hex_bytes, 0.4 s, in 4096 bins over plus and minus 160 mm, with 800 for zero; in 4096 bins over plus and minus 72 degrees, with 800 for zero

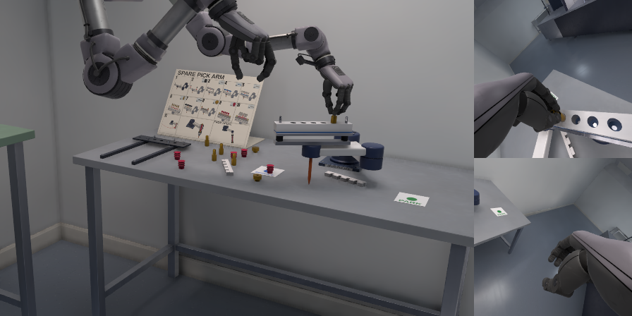R 35 156 1189, 1 100 0, 98 -1 -21, 32, tips 15 23 124, 23 71 125, 5 71 125, -11 40 66, -27 37 59. L 310 317 1637, 0 100 0, -68 0 73, 3, tips 15 -36 124, 21 -53 125, 5 -56 125, -12 -43 55, -28 -40 51. Base. Camera 564, 1 28 96, 100 -3 0

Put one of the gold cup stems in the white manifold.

800800800800800800A978008008008008008008008008008008008008008008007FB801827800800800FFF800800800800800800800800800800800800800800800800800800
